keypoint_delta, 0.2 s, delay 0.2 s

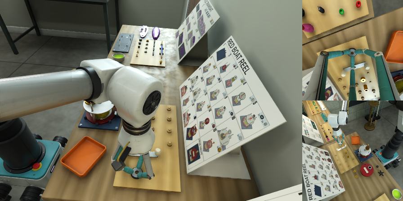R -11 506 248, 0 100 0, -61 0 80, 16, tips 0 -15 198, 12 7 198, -13 7 198. Base. Camera 530, 4 68 73, 100 -6 0

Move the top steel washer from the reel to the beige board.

R500501500503500497497500504t500497500i502501500m499501500 B500500500
